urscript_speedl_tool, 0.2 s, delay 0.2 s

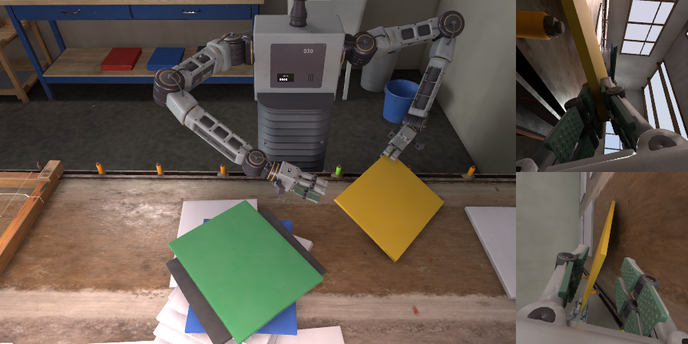R 187 878 819, 91 31 -26, -25 94 25, 46. L 479 903 1019, -62 6 -78, 25 -93 -27, 10. Camera 1000, -1 69 72, 100 1 0

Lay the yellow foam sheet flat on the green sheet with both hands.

speedl(in_tool([0.002, 0.000, 0.129, -0.02, -0.06, -0.01]), a=5) # right
rq_move(162) # right
speedl(in_tool([0.000, 0.000, 0.000, 0.00, 0.00, 0.00]), a=5) # left
rq_move(243) # left
